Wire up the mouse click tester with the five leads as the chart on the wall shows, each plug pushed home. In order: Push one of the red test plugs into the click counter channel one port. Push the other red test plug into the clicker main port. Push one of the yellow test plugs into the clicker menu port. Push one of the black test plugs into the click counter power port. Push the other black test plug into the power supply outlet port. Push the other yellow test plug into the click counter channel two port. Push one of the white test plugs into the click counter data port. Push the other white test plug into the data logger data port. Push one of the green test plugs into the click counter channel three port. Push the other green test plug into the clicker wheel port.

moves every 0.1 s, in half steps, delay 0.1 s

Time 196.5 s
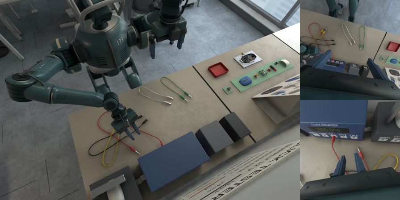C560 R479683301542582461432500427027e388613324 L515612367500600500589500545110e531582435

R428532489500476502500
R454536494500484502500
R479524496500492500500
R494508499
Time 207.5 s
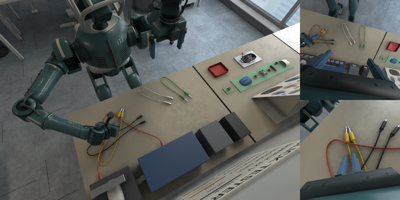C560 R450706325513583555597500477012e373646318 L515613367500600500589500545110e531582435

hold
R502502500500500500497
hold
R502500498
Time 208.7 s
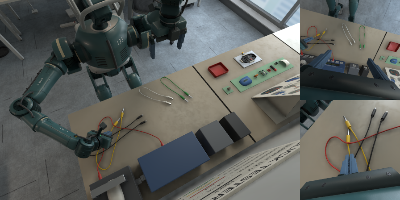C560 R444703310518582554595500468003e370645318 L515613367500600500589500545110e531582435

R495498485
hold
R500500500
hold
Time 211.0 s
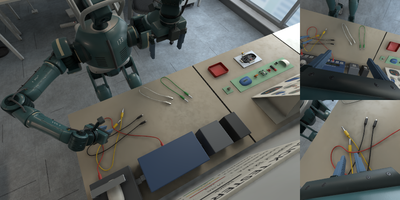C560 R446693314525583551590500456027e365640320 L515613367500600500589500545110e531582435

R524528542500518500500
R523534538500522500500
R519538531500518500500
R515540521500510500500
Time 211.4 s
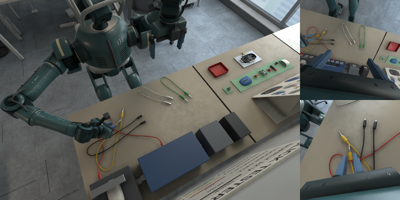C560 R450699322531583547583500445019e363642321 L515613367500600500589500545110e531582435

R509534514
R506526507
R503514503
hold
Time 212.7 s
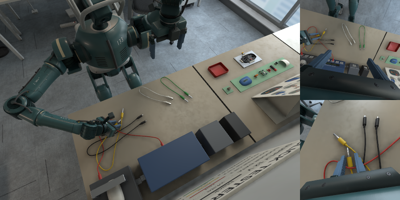C560 R453706326534582545580499441027e363645320 L515613367500600500589500545110e531582435

R484510483
R487512487
hold
hold
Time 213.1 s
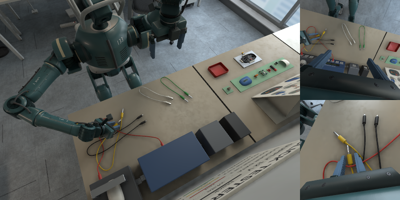C560 R452706324535581546580500440027e362646321 L515612367500600500589500545110e531582435

R492506492498502502473
R492502493500502500500
R494500493
R499500494
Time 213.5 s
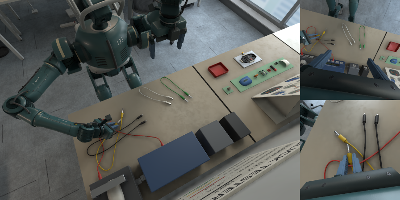C560 R450706324535581547580500439013e361646321 L515613367500600500589500545110e531582435

hold
R500496498
R500472492500506500500e493478504
R499448484500516500500e483470508
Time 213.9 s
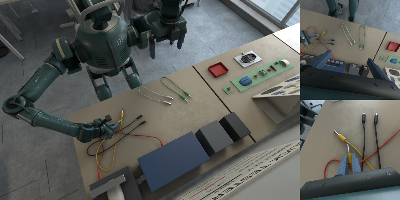C560 R450705323535581546579500439012e361646321 L515613367500600500589500545110e531582435

R497442470500534500500
R496450456500550500500
R497462447500558500500
R497472447502562500500
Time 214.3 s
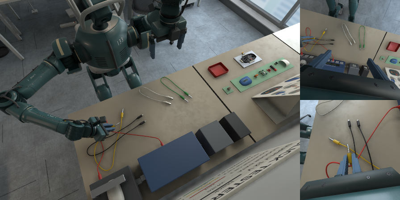C560 R450694315547582533558500418012e355640324 L515612367500600500589500545110e531582435

R494480446500562498500
R492486444500562498500
R492492444500562500500e484482512
R494496446500562500500e492480508
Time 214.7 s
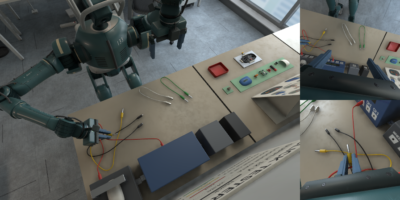C560 R449690301558581505508500400012e348637328 L515612367500600500589500545110e531582435

R492498446500562500500e493480508
R493502448500562500500
R493506450500562500500
R494510454500562500500
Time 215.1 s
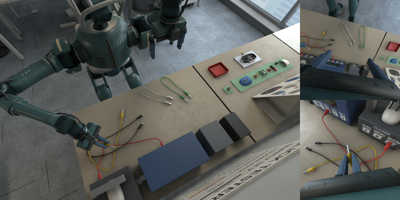C560 R447690291555582481467500406012e347634329 L515613367500600500589500545110e531582435

R496514456500562500500
R497518458500564500500
R499524459500562498500
R502526463500558498500
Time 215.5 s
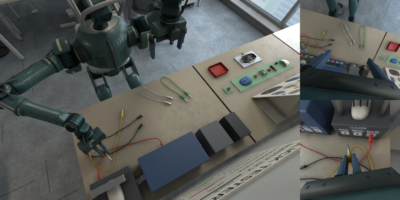C560 R447693282540582458428500431012e353631326 L515613367500600500589500545110e531582435

R505526468502546500500e549498479
R506524472500530500500e542496485
R503516485500514500500e523504491
R501506496e505506497
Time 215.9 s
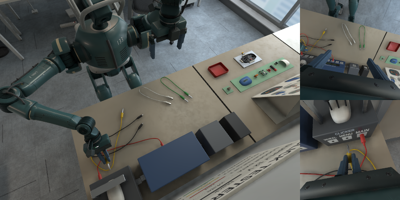C560 R448699275526582448411500455012e363631322 L515613367500600500589500545110e531582435

hold
R500500502500500500500
hold
hold
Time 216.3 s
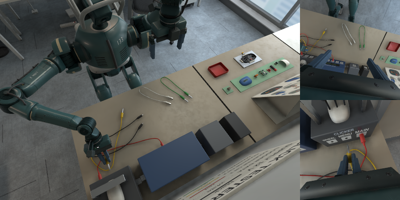C560 R448699275525582448410500456012e364632321 L515613367500600500589500545110e531582435

hold
R506500482498500498500
R513500466
R514500472
R510498481
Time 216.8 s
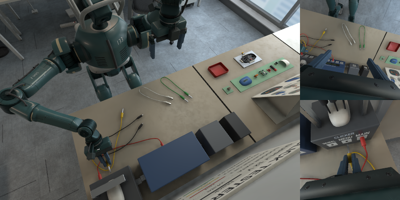C560 R449699271526581447410500456012e366632321 L515613367500600500589500545110e531582435

R508500482
R509500477
R511500475
R513498475
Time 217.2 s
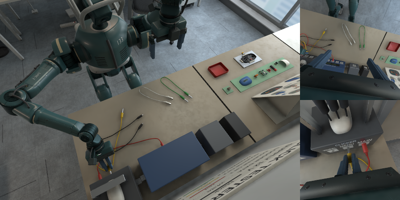C560 R452699266526581448410500456012e370633320 L515612367500600500589500545110e531582435

R511500477
R511500475e514496499
R510500479
R507500484
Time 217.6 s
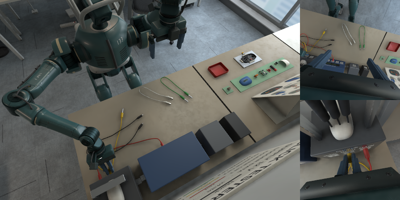C560 R453699263526581448410500456012e372633319 L515612367500600500589500545110e531582435

hold
R506500489
R501500496
R498500500
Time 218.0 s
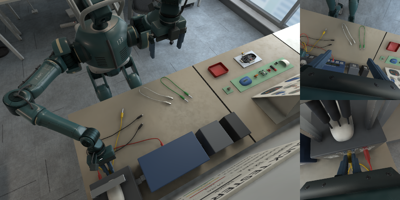C560 R453699263525582448410500456012e373633319 L515612367500600500589500545110e531582435

R498500502
hold
hold
R500500502500500500515
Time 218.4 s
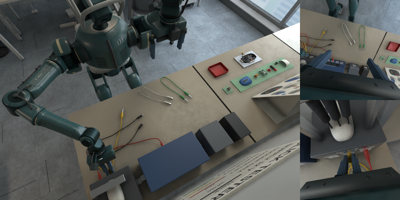C560 R453699263526581447410500456012e372633319 L515613367500600500589500545110e531582435

hold
hold
hold
R496486509500498500500
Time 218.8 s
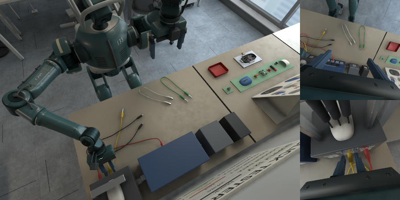C560 R453699263526581447410500456027e372633319 L515613367500600500589500545110e531582435

R491462526500496500500
R493450541500484500500
R502456547500460500500
R512464546500442500500
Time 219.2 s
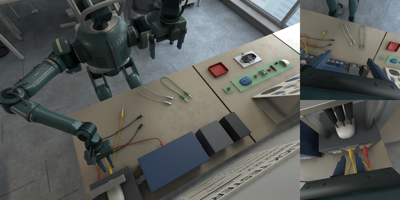C560 R452692268529581449413500451027e367630321 L515613367500600500589500545110e531582435

R516472546500436502500
R521476547500436502500e481502506
R525482548500436502500e490504502
R528484545500436500500
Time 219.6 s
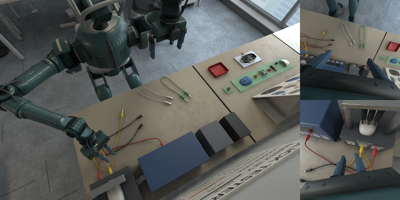C560 R455686279548581467444500417027e359630324 L515612367500600500589500545110e531582435

R529490547500436500500
R531492546500436502500
R533494548500436502500
R534496550498436500500
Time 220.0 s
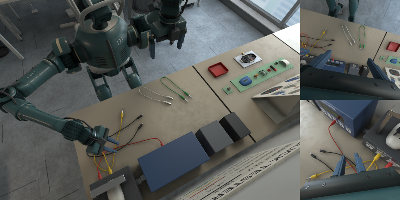C560 R463683291557582497495500400027e363634321 L515613367500600500589500545110e531582435

R535500550498436500500
R535504548500436502500
R535508548500436502500
R534512544498438500500
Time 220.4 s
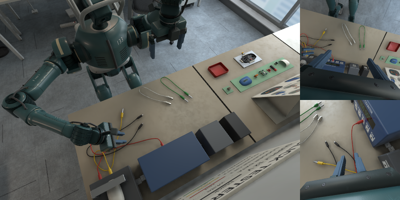C560 R470683301551582525543500410027e375638318 L515613367500600500589500545110e531582435

R531518540498440500500e574512490
R525522531498446500500e567508496
R517524521500456500500
R506520511500472500500
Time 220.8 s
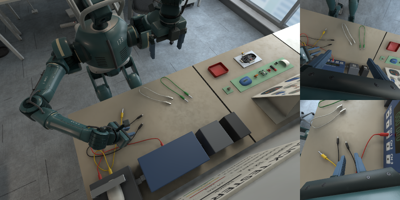C560 R476686309538582542575499433027e386640317 L515613367500600500589500545110e531582435

R503510503
R500502500500498500500
hold
hold
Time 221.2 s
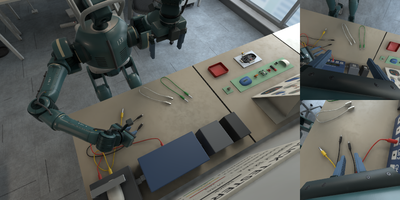C560 R477689310532582547583500444027e391642317 L515612367500600500589500545110e531582435

R509518512498500500500
R518536525
R524550534
R526556535500500502500
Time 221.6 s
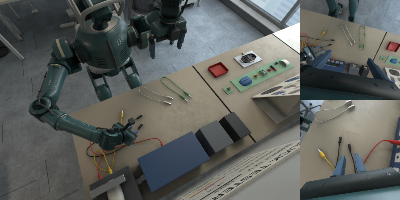C560 R480694314532583546583499444027e392645317 L515613367500600500589500545110e531582435

R523554532
R518546527
R513536522
R509524514
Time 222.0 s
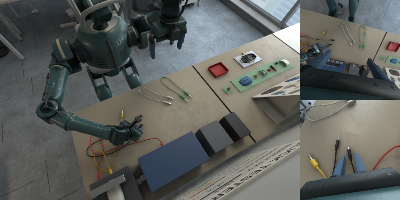C560 R484705321531583547583500444027e396650317 L515613367500600500589500545110e531582435

R506512507
hold
hold
R505504505500500500473
R505502505498500500500
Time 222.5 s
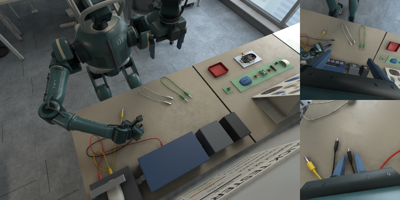C560 R485706322531583546583500444028e396650317 L515613367500600500589500545110e531582435

R505500505
hold
hold
R502496498
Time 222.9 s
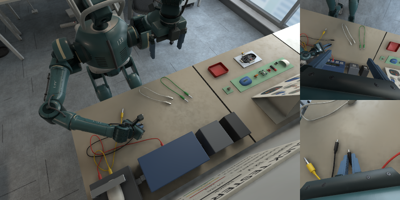C560 R486706323531584546583500444011e397650317 L515613367500600500589500545110e531583435

R507472496500508498500
R515448495500516498500
R527444492500534500500e492462500
R539452489502554500500e494456501 Le502498502
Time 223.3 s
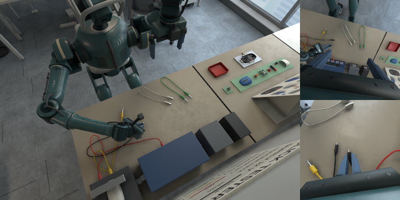C560 R487701322534583543579499439011e396647317 L515612367500600500589500545110e531582435

R546464486500562498500
R548474485500562500500
R548478485500562500500
R546486488500564498500
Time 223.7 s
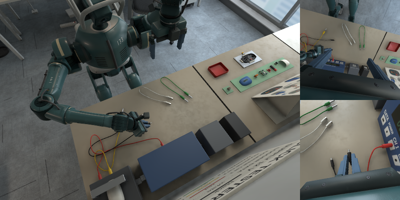C560 R497692319549583525546500411011e396638317 L515613367500600500589500545110e531582435

R546492488500564498500
R544494486502564500500
R542498485502564500500
R540502485500564498500
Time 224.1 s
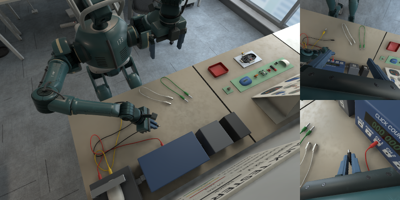C560 R507690316555583499499500400011e403627321 L515613367500600500589500545110e531582435

R538504486500564498500e575448545
R535508484500564500500
R531512485500564500500
R529516483500564498500
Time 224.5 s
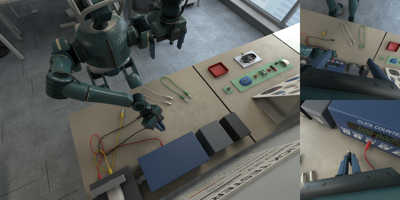C560 R516691313549583473452499412011e419616330 L515612367500600500589500545110e531582435

R525520482500564498500e572522537
R520524479500560500500e560550522
R516526478502546500500e543560509
R512526479502530498500e529552504
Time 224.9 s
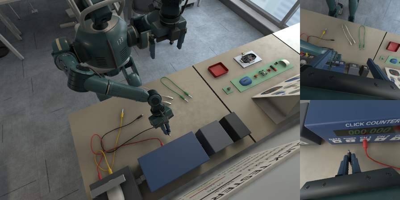C560 R522696308529583452415499447011e436625338 L515613367500600500589500545110e531582435

R505516487500514498500e516530500
R501504496498504500500
hold
hold
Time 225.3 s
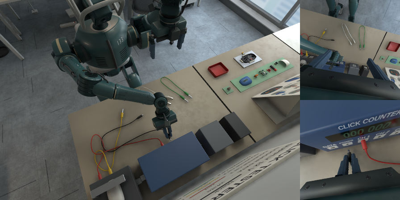C560 R523699306524583449410499456011e438628338 L515613367500600500589500545110e531582435

R505502487502500500500
R511502475502500502500
R511502477
R510500481
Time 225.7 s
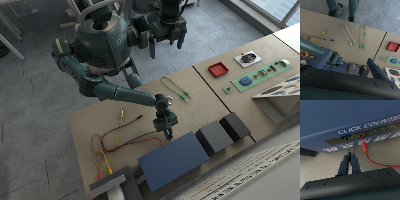C560 R524699302524583450410499456011e440632339 L515613367500600500589500545110e531582435

R510498479
R511500477
R509500477
R510500479
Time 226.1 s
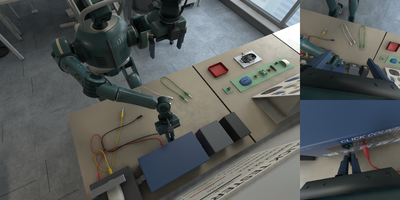C560 R526699300523584451410499456011e441634340 L515612367500600500589500545110e531582435

hold
hold
R503500493
R500500500
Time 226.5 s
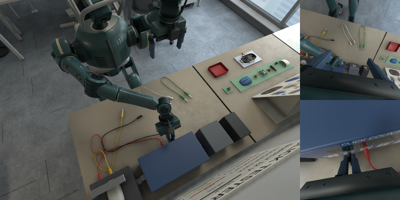C560 R526699299523584451410499456011e442635340 L515612367500600500589500545110e531582435

R498500502
hold
hold
R500500502500500500516
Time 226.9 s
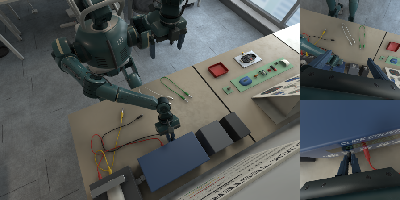C560 R526699299524583450410499456011e441634339 L515613367500600500589500545110e531582435

hold
hold
hold
hold
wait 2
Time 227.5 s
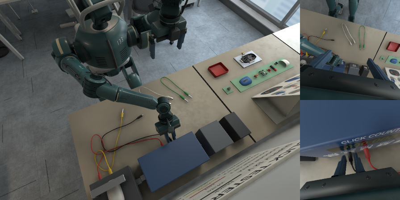C560 R526699300524583450410499456027e441634340 L515613367500600500589500545110e531582435

R500500498
R496496501
R485474514
R465448526502500498500
R434434527504500499500
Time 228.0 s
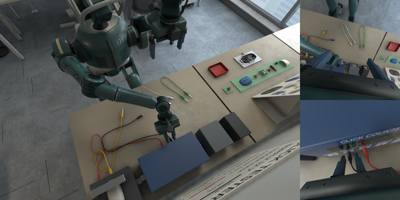C560 R525697301524583450410499456027e439631339 L515613367500600500589500545110e531582435

R406436521505500503500
R388442512505500503500
R381448508505500503500
R378456502505500503500e382446485
